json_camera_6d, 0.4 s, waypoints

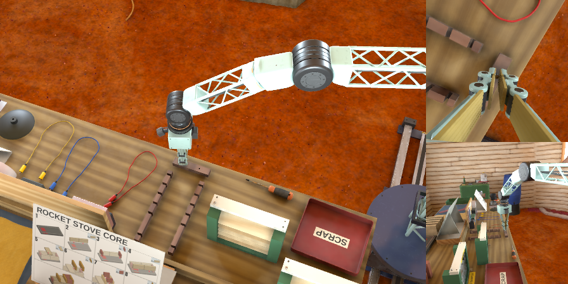R -117 67 2073, 0 54 84, 3 -84 54, 7. Base. Camera 1822, 0 -55 -84
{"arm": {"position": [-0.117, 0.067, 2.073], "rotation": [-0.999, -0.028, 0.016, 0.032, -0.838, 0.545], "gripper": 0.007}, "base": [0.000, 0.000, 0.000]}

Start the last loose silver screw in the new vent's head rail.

{"arm": {"position": [-0.117, 0.061, 2.064], "rotation": [-0.999, -0.028, 0.015, 0.032, -0.838, 0.545], "gripper": 0.000}, "base": [0.000, 0.000, 0.000]}
